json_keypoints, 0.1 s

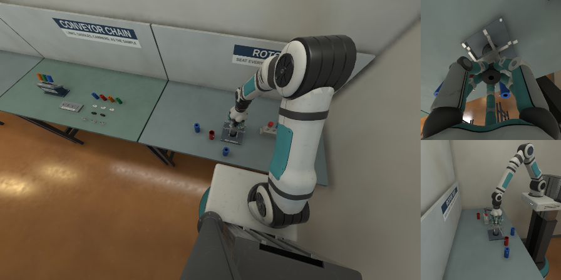R 501 159 964, 0 0 -100, -99 -14 0, 30, tips 0 -22 146, 22 -7 146, 14 19 146, -14 19 146, -22 -7 146. Base. Camera 1 203 1723, 41 10 -90, 24 -97 0
{"arm": {"points": [500.8, 159.3, 1084.4, 525.7, 162.7, 964.4, 476.1, 155.9, 964.4], "thumb": [0.0, -21.6, 145.8], "index": [21.6, -6.8, 145.7], "middle": [13.8, 19.5, 145.8], "ring": [-14.2, 19.0, 145.8], "little": [-21.6, -7.0, 145.9]}, "base": [0.0, 0.0, 0.000]}

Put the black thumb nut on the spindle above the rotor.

{"arm": {"points": [500.7, 159.0, 1081.4, 518.6, 161.3, 961.4, 483.5, 156.5, 961.3], "thumb": [0.0, -10.7, 140.6], "index": [6.7, -0.3, 137.7], "middle": [4.9, 4.4, 137.5], "ring": [-4.3, 4.0, 136.9], "little": [-6.3, -0.1, 137.8]}, "base": [0.0, -0.2, 0.000]}
